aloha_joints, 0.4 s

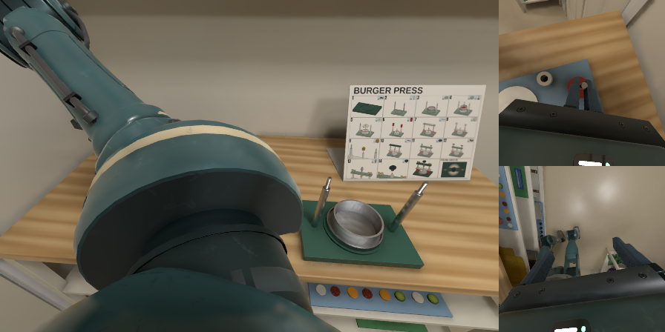R joints -9 120 31 128 -55 86 -132, 307 -281 263, 0 0 -100, 0 -100 0, 110. L joints 48 134 -119 76 -60 75 143, -204 631 95, -44 -35 -83, -62 78 0, 10. Torso joints 425. Base. Head 72 39. Camera 55 81 483, 23 74 -64, 95 -30 0
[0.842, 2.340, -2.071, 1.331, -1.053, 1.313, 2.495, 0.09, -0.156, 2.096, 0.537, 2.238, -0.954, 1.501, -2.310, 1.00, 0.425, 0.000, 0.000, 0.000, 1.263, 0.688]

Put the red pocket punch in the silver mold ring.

[0.842, 2.357, -2.050, 1.336, -1.067, 1.334, 2.495, 0.00, -0.152, 2.096, 0.538, 2.234, -0.950, 1.506, -2.313, 1.00, 0.423, 0.000, 0.000, 0.000, 1.263, 0.688]
